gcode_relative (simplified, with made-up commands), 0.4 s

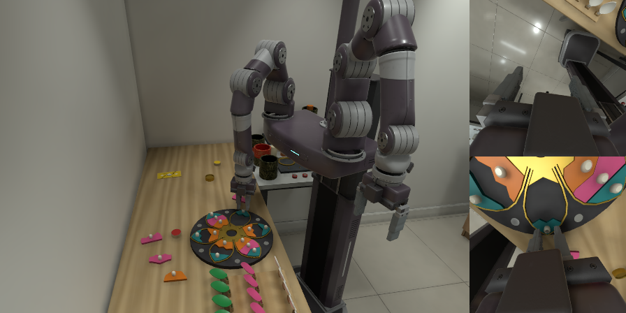R 261 -89 853, 0 0 -100, 78 -63 0, 26. L 141 408 1097, 0 0 -100, 0 -100 0, 94. Base. Camera 705 793 1574, -37 -81 -45, -91 42 0

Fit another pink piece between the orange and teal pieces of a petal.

T1 G91 G1 X-2.7 Y-27.6 Z18.8 A0.0 B0.0 C0.0 S25.6
